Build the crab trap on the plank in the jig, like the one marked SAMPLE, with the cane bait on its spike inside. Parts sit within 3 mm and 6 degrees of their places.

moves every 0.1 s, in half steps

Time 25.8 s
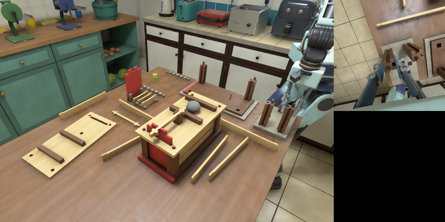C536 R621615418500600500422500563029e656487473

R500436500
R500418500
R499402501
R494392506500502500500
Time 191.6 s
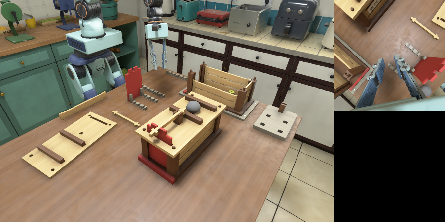C536 R487598481508595470403501475030e430482553

R393484493501544501500
R391484491501544501500
R393486490500542503500
R390492490500544503500
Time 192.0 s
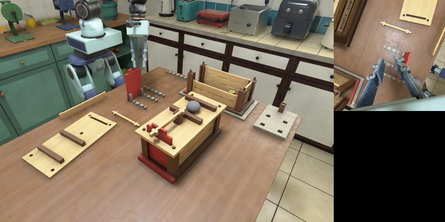C536 R463595480499595470400501507030e422476558

R394500491500542503500
R395518493500538503500
R401536493500534503500
R408554492501530501500
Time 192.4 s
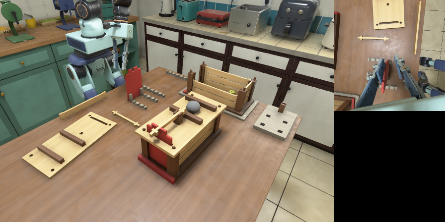C536 R440598478490595471407500536030e418474558

R415568493501526501500
R418574493500522503500
R422574495499520501500
R422574495500520500500
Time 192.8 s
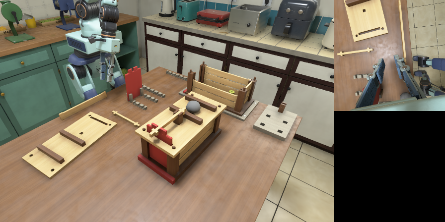C536 R422614477484595474414500552030e423479550

R427570496500518500500
R435562496500514500500
R449548496500510500500
R463534497500506500500
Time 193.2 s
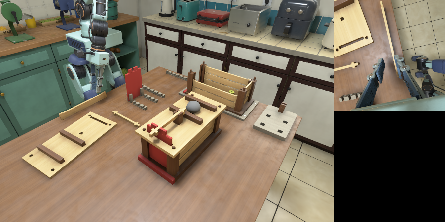C536 R408628476481595477421499561030e425485538

R476524498500504500500
R487512501
hold
hold
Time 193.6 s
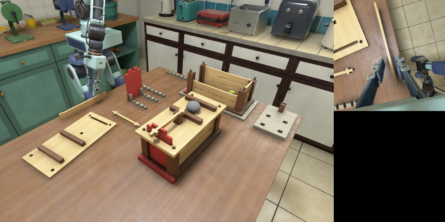C536 R404631476481595477422499563030e425487534

hold
hold
R499514499499500499500
R497530497
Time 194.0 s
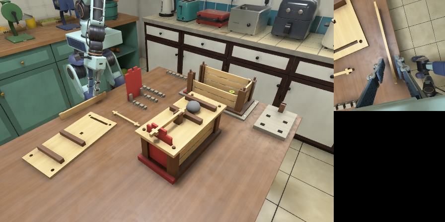C536 R404633476481595476422500562030e425488533

R497540497497500500500
R499542499
R500534500
R500524500
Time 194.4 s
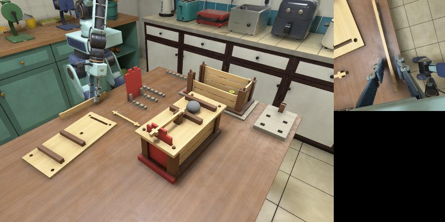C536 R404641476481595475422500562030e428494528

R500512500
hold
hold
R500500500500500500470
hold
